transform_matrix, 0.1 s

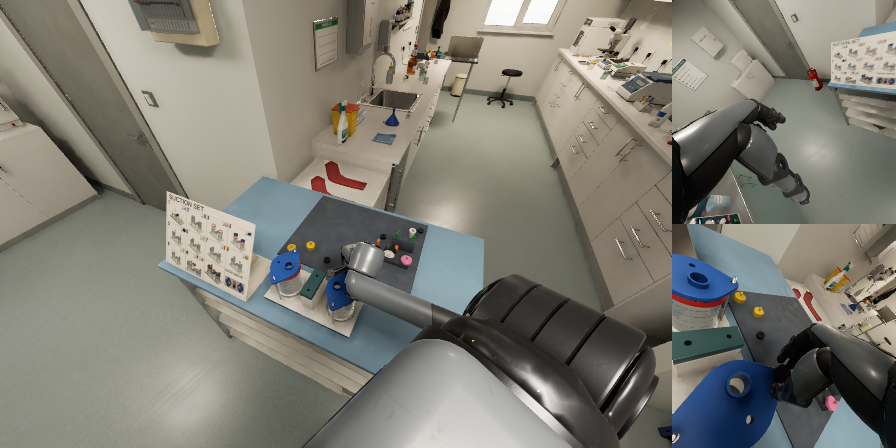R 441 -360 167, -1 -1 -100, 88 -48 0, 33, tips 16 21 123, 26 71 125, 6 71 124, -13 41 61. L 370 482 600, 0 0 -100, -100 0 0, 96, tips 17 13 122, 29 -106 123, 6 -107 125, -18 -107 121. Base. Head -38 45. Camera 113 -50 826, 56 -44 -71, -62 -79 0
right matrix: 0.476 0.879 -0.006 0.441 0.879 -0.476 -0.011 -0.360 -0.012 0.000 -1.000 0.167; gripper: 0.033; thumb: 0.016 0.021 0.123; index: 0.026 0.071 0.125; middle: 0.006 0.071 0.124; ring: -0.013 0.041 0.061
left matrix: 0.000 -1.000 0.000 0.370 -1.000 0.000 -0.001 0.482 0.001 0.000 -1.000 0.600; gripper: 0.096; thumb: 0.017 0.013 0.122; index: 0.029 -0.106 0.123; middle: 0.006 -0.107 0.125; ring: -0.018 -0.107 0.121
base: 0.000 0.000 0.000
head: -0.665 0.785

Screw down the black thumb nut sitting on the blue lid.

right matrix: 0.043 0.999 -0.005 0.440 0.999 -0.043 -0.001 -0.361 -0.001 -0.005 -1.000 0.167; thumb: 0.017 0.022 0.124; middle: 0.006 0.071 0.125; ring: -0.013 0.040 0.066
left matrix: 0.000 -1.000 0.000 0.371 -1.000 0.000 0.000 0.481 0.000 0.000 -1.000 0.600
base: 0.000 0.000 -0.001
head: -0.663 0.785
